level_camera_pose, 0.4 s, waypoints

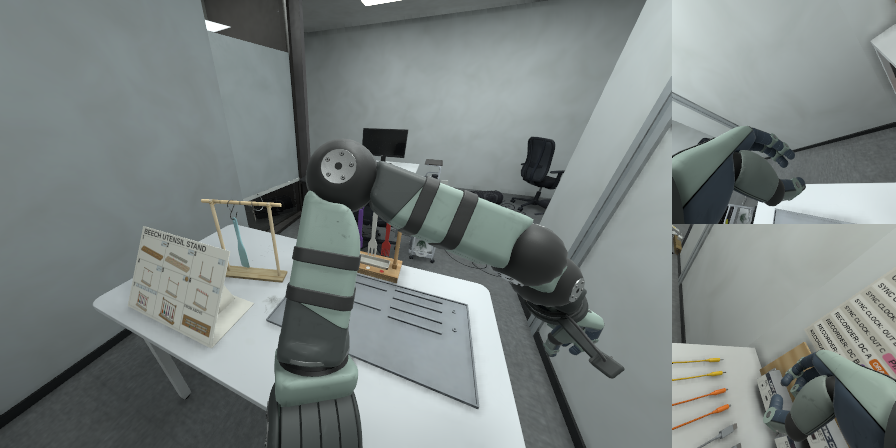R 533 372 -274, 17 99 2, 98 -17 14, 7, tips 15 25 90, 15 53 92, 6 36 62, -8 34 56. L 375 359 233, 10 100 2, -97 10 -23, 23, tips 12 -22 104, 20 -57 106, 5 -57 105, -8 -34 55. Base. Head 77 28. Camera 657, 0 47 88, 100 0 0
R633593182517599502598483514007t500500500i500500500m500500500r500500500 L594590308510600502403510477023t500500500i500500500m500500500r500500500 B500500500 E500500

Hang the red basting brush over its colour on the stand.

done
